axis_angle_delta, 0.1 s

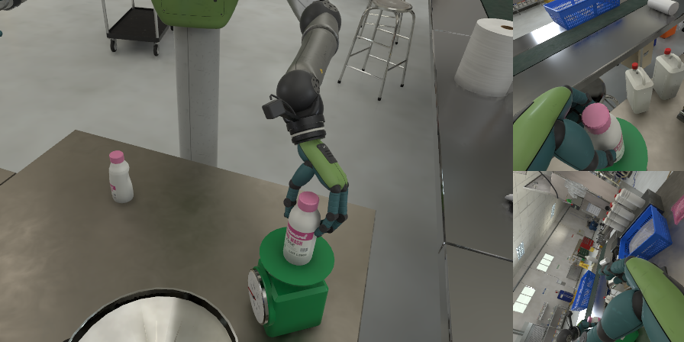R 546 -284 1204, 29 94 17, 95 -27 -14, 96, tips 15 -12 123, 21 106 124, 4 106 125, -13 107 122, -28 104 102. L 831 264 965, 31 -24 -92, -62 -78 0, 47, tips 15 -13 125, 21 -75 126, 4 -74 126, -12 -67 122, -28 -69 109. Camera 1326 129 1454, -79 6 -61, 2 100 8

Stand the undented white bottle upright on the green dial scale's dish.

right position: 0.0 0.0 0.0
left position: 0.0 0.0 0.0; rotation: -0.76 0.40 0.51 0.1; gripper: 4.8; thumb: 0.0 0.1 0.0; index: 0.0 -0.1 0.0; middle: 0.0 -0.2 0.0; ring: 0.0 -0.2 0.0; little: 0.0 -0.1 0.0
